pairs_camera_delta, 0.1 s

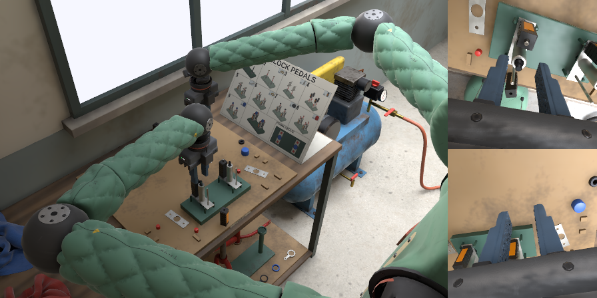R -69 -102 1405, 1 75 66, 67 -50 55, 27. L -72 78 1260, 0 75 67, 68 -49 55, 32. Camera 1050, -1 -75 -66

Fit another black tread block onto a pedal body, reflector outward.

R: position x=+0 y=+0 z=+0 | L: position x=+37 y=+18 z=-27 rotation rx=-0.1 ry=-4.9 rz=-5.0
